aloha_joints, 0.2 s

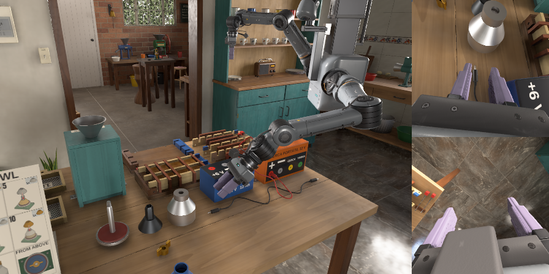R joints 145 1 140 66 80 69 -135, 540 -377 415, 0 0 -100, 0 -100 0, 94. L joints 20 88 -33 83 -34 -8 -75, 536 699 93, 66 22 -71, 39 -92 8, 32. Torso joints 452. Base. Camera 505 1534 638, 9 -92 -38, -99 -11 1
[0.353, 1.544, -0.570, 1.447, -0.589, -0.144, -1.301, 0.34, 2.539, 0.010, 2.444, 1.145, 1.399, 1.199, -2.362, 1.00, 0.452, 0.000, 0.000, 0.000]

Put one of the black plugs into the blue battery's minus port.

[0.365, 1.493, -0.570, 1.424, -0.579, -0.208, -1.420, 0.34, 2.539, 0.010, 2.444, 1.146, 1.399, 1.199, -2.362, 1.00, 0.452, 0.000, 0.000, -0.001]
